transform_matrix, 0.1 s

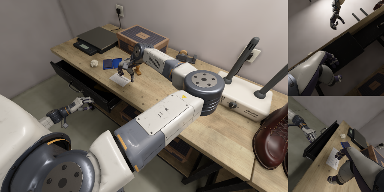R 571 -45 995, 0 0 -100, 25 97 0, 67, tips 15 6 125, 21 88 126, 4 88 125, -9 33 67, -20 35 61. L 451 184 752, 69 -40 -61, -52 31 -80, 32, tips 15 -22 124, 24 -71 125, 6 -68 125, -10 -40 67, -21 -39 60. Base. Camera 82 -338 1510, 60 22 -77, 38 -92 3
right matrix: -0.967 0.255 0.004 0.571 0.255 0.967 -0.001 -0.045 -0.004 0.000 -1.000 0.995; gripper: 0.067; thumb: 0.015 0.006 0.125; index: 0.021 0.088 0.126; middle: 0.004 0.088 0.125; ring: -0.009 0.033 0.067; little: -0.020 0.035 0.061
left matrix: -0.505 -0.524 0.686 0.451 -0.863 0.305 -0.402 0.184 0.001 -0.795 -0.606 0.752; gripper: 0.032; thumb: 0.015 -0.022 0.124; index: 0.024 -0.071 0.125; middle: 0.006 -0.068 0.125; ring: -0.010 -0.040 0.067; little: -0.021 -0.039 0.060
base: 0.000 0.000 0.000

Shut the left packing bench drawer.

right matrix: -0.967 0.255 0.001 0.573 0.255 0.967 0.001 -0.046 -0.001 0.001 -1.000 0.993; thumb: 0.015 0.005 0.124; ring: -0.010 0.034 0.067; little: -0.019 0.035 0.060
left matrix: -0.502 -0.535 0.679 0.506 -0.865 0.307 -0.398 0.170 0.005 -0.787 -0.617 0.751; gripper: 0.040; thumb: 0.015 -0.023 0.124; middle: 0.005 -0.084 0.128
